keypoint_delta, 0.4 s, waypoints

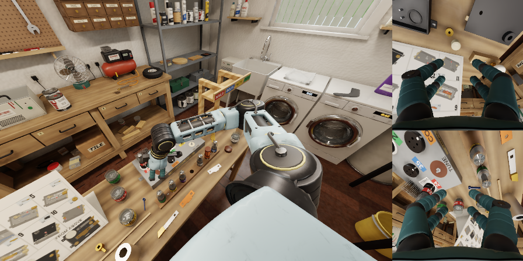R -174 508 275, -33 94 0, 31 11 -95, 39, tips 19 -27 131, 19 28 131, -19 27 131, -19 -27 131. L -593 547 -176, -32 95 5, -42 -9 -90, 50, tips 19 33 131, 19 -33 131, -19 -33 131, -19 33 131. Base. Camera 679, 0 70 71, 100 0 0

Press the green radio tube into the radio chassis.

R518535447496502474510498489t500500500i500500500m500500500r500499500 L500500500498500496502500504t500500500i500499500m500499500r500501500 B500500500
